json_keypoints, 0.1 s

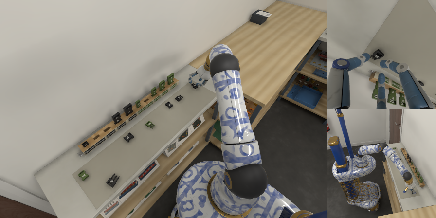R 523 -442 50, 33 3 -94, -12 99 -2, 39, tips 0 -39 147, 3 2 144, -34 20 146. Base. Camera 101 283 793, 45 -45 -77, -73 -69 -2
{"arm": {"points": [483.4, -444.8, 163.5, 526.3, -470.9, 50.6, 519.0, -412.4, 49.8], "thumb": [0.0, -39.0, 146.6], "index": [3.5, 2.1, 144.2], "middle": [-34.1, 19.8, 146.4]}, "base": [0.0, 0.0, 0.000]}

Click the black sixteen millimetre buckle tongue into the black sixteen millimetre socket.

{"arm": {"points": [489.1, -443.0, 154.4, 525.5, -474.8, 40.6, 508.4, -418.4, 34.8], "thumb": [0.0, -38.2, 146.5], "index": [3.4, 2.0, 144.2]}}
